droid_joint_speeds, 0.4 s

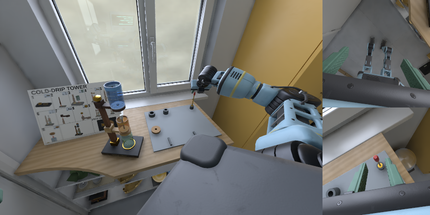R joints 140 100 -110 100 -125 71 56, 427 -716 172, 40 -50 -77, -78 -63 0, 37. L joints 130 27 -62 114 -62 114 -84, 350 105 351, 0 0 -100, 0 -100 0, 110. Torso joints 423. Base. Head -48 36. Camera 164 -65 517, 54 -60 -59, -74 -67 0

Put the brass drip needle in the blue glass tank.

[-0.02, -0.02, -0.02, -0.04, 0.00, -0.04, 0.00, 0.66, 0.00, 0.00, 0.00, 0.00, 0.00, 0.00, 0.00, 0.00, 0.000, 0.000, 0.000, 0.000, 0.00, 0.00]
